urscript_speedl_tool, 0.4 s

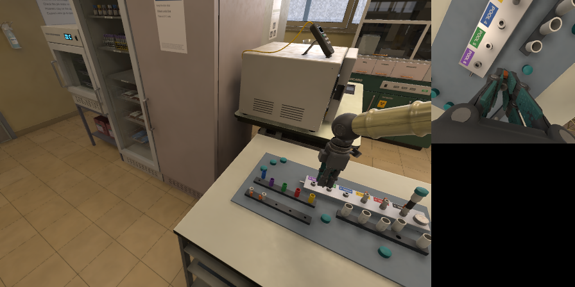R 411 538 547, 0 100 0, -21 0 -98, 11. Base. Camera 671, 0 56 83, 100 0 0

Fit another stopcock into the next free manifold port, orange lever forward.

speedl(in_tool([0.158, -0.046, 0.014, 0.00, 0.01, -1.74]), a=5)
rq_move(255)
set_base([0.000, 0.000, 0.000])
